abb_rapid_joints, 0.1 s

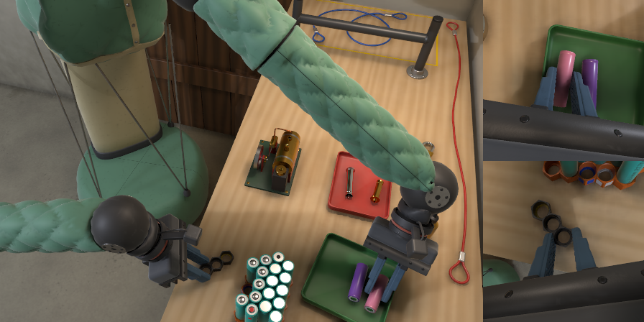R joints 52 36 -52 102 -110 75 -15, 822 -72 16, 22 51 -84, 92 -39 0, 24. L joints 108 -21 139 73 -84 -66 67, 1014 187 24, 29 -49 -82, -86 -51 0, 20. Torso joints 573. Camera 1182 -189 777, -56 31 -77, 48 88 0
T_ROB_R: MoveAbsJ [52.4,35.7,-52.3,102.4,-109.8,75.2,-14.8], vmax, fine, tool0;
T_ROB_R: g_MoveTo 23.8;
T_ROB_L: MoveAbsJ [107.7,-21.1,138.6,72.6,-84.3,-66.1,67.2], vmax, fine, tool0;
T_ROB_L: g_MoveTo 20.2;
Set_torso [573.4];

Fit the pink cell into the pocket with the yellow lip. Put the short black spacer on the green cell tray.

T_ROB_R: MoveAbsJ [53.5,35.7,-51.9,103.0,-109.1,76.3,-13.9], vmax, fine, tool0;
T_ROB_R: g_MoveTo 0.0;
T_ROB_L: MoveAbsJ [108.5,-21.4,138.3,73.1,-84.5,-66.8,67.8], vmax, fine, tool0;
T_ROB_L: g_MoveTo 0.0;
